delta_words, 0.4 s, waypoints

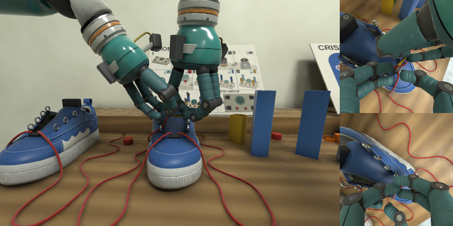R 32 55 273, -5 98 21, 66 19 -73, 0, tips 0 -3 129, 12 3 131, -12 8 130. L -4 53 268, 58 80 15, 47 -17 -87, 9, tips 0 14 129, 12 -13 130, -12 -12 130. Base. Head 0 10. Camera 158, 0 17 98, 100 0 0

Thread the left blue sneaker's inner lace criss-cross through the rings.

R right 0t500503499i500496498m500499499 L right 12 down 7 near 1 tipnear 1 cw 1 tipright 1 close 5t500498500i500503499m500502500 B500500500 E501500
